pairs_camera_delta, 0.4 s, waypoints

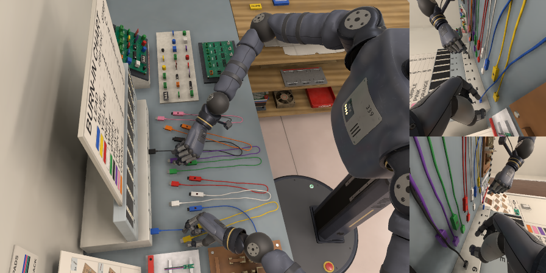R -95 65 1060, -82 41 41, 13 82 -56, 12, tips 15 28 125, 15 66 125, 7 44 71, -10 41 64, -22 39 58. L -47 287 924, -80 49 35, 32 83 -46, 11, tips 15 -28 125, 16 -66 125, 6 -43 73, -10 -41 64, -22 -40 58. Base. Camera 992, 2 -53 -85

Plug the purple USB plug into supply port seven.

R: position x=+2 y=+7 z=+6 rotation rx=+0.1 ry=+0.0 rz=+0.0 grip=+1 thumb thumb_x=+0 thumb_y=-1 thumb_z=+0 index index_x=+0 index_y=+0 index_z=+0 middle middle_x=+0 middle_y=+0 middle_z=+2 ring ring_x=+0 ring_y=+0 ring_z=+1 little little_x=+0 little_y=+0 little_z=+1 | L: position x=+3 y=+4 z=+6 rotation rx=-0.2 ry=-0.2 rz=-0.4 grip=-1 thumb thumb_x=+0 thumb_y=-1 thumb_z=+0 index index_x=+1 index_y=+0 index_z=+1 middle middle_x=+0 middle_y=+0 middle_z=+1 ring ring_x=+0 ring_y=+1 ring_z=+2 little little_x=+0 little_y=+0 little_z=+1 | base forward=+0 left=+0 turn_left=+0.0
